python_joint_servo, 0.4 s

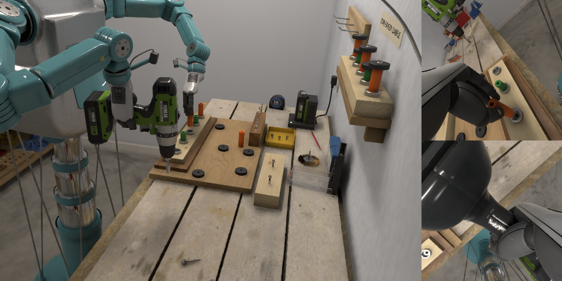R joints 55 57 -50 129 85 -99 148, 346 -182 257, -8 73 -68, 7 -67 -74, 0, tips 15 58 109, 21 44 88, 5 37 78. L joints 90 57 -115 108 109 -34 -48, 390 187 144, 0 0 -100, -13 99 0, 12, tips 15 -34 124, 21 -60 125, 4 -61 125. Torso joints 444. Base. Camera 748 -1034 648, -20 88 -44, 97 24 3
right.servo_j([0.955, 0.991, -0.867, 2.244, 1.476, -1.726, 2.581])
right.gripper.move(0.000)
right.move_thumb(0.015, 0.058, 0.109)
right.move_index(0.021, 0.044, 0.088)
right.move_middle(0.005, 0.037, 0.078)
left.servo_j([1.568, 0.991, -2.011, 1.892, 1.900, -0.601, -0.840])
left.gripper.move(0.012)
left.move_thumb(0.015, -0.034, 0.124)
left.move_index(0.021, -0.060, 0.125)
left.move_middle(0.004, -0.061, 0.125)
torso.move(0.444)
base.move(0.000, 0.000, 0.000)

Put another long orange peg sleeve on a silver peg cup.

right.servo_j([0.967, 0.991, -0.868, 2.262, 1.464, -1.742, 2.596])
right.move_thumb(0.020, 0.090, 0.080)
right.move_index(0.019, 0.033, 0.075)
right.move_middle(0.006, 0.035, 0.069)
left.servo_j([1.530, 0.999, -2.017, 1.892, 1.870, -0.551, -0.860])
left.gripper.move(0.000)
left.move_thumb(0.015, -0.043, 0.121)
left.move_index(0.021, -0.055, 0.124)
left.move_middle(0.004, -0.056, 0.123)
